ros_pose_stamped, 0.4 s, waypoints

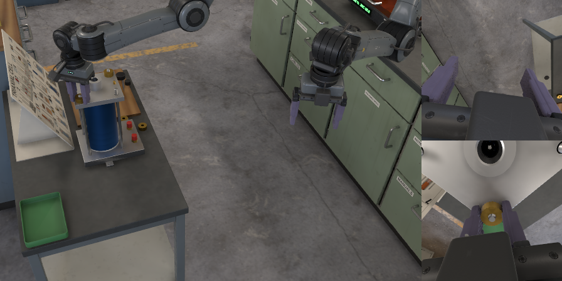R 278 -726 266, 0 0 -100, 15 99 0, 31. L 461 -55 417, 0 0 -100, 0 -100 0, 94. Base. Camera 1428 -233 1191, -74 -6 -67, -11 99 4
right_pose: {position: {x: 0.2779, y: -0.7256, z: 0.2662}, orientation: {x: -0.073, y: -0.997, z: 0.001, w: 0.000}}
right_gripper: {position: 0.0307}
left_pose: {position: {x: 0.4611, y: -0.0550, z: 0.4175}, orientation: {x: -1.000, y: 0.000, z: -0.001, w: 0.000}}
left_gripper: {position: 0.0940}
base: {forward: 0.0000, left: 0.0000, turn_left: 0.000}

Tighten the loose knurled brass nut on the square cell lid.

right_pose: {position: {x: 0.2777, y: -0.7261, z: 0.2664}, orientation: {x: -0.195, y: -0.981, z: 0.001, w: 0.000}}
right_gripper: {position: 0.0417}
left_pose: {position: {x: 0.4606, y: -0.0553, z: 0.4173}, orientation: {x: -1.000, y: 0.000, z: 0.000, w: 0.000}}
base: {forward: -0.0001, left: 0.0000, turn_left: 0.000}
